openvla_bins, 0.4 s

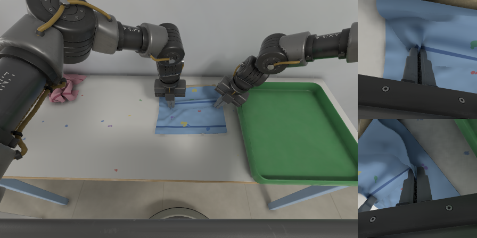R 160 -59 708, -34 42 84, 80 60 3, 2. L -31 -60 712, 0 53 85, 100 2 -2, 3. Base. Head 0 55. Camera 567, 0 -57 -82

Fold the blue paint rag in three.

129 128 128 128 128 128 39 120 128 129 128 128 128 82 128 128 128 128 128
